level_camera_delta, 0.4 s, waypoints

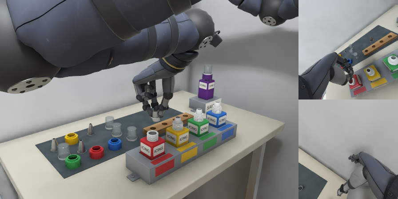R 34 59 957, 0 100 0, -70 0 72, 96, tips 15 -12 123, 21 106 124, 4 106 125, -13 107 122, -28 104 102. L 19 233 567, 0 100 1, 70 1 -72, 7, tips 15 -35 124, 24 -55 125, 6 -58 125, -10 -42 56, -22 -41 51. Camera 374, 0 34 94, 100 0 0

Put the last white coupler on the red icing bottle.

R500500500 L490510471499500500493t501490497i499505498m500505498r500498499l501501501
